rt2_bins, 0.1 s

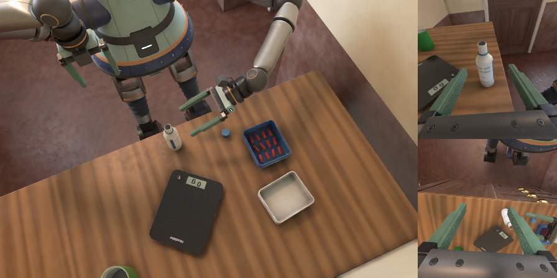R 315 -148 283, 0 0 -100, 0 100 0, 80. L 445 29 115, 0 -94 -34, -100 1 0, 80. Camera 860 -26 937, -38 10 -92, 39 92 -6

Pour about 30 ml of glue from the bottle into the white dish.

0 128 128 128 128 128 128 0 128 127 127 128 128 128 0
